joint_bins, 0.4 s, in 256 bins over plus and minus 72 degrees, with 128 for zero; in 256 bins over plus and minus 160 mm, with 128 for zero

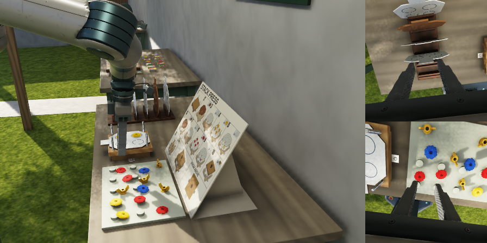R joints 77 29 -115 110 73 -66 87, 456 -118 101, -11 -1 -99, 1 -100 1, 40. L joints 66 66 -80 112 73 -80 47, 540 397 227, 9 0 -100, 0 -100 0, 52. Torso joints 917. Base. Camera 451 -1146 596, 19 91 -37, 98 -21 -2

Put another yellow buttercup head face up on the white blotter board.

128 145 125 124 135 131 104 79 128 128 128 128 128 128 128 104 128 128 128 128
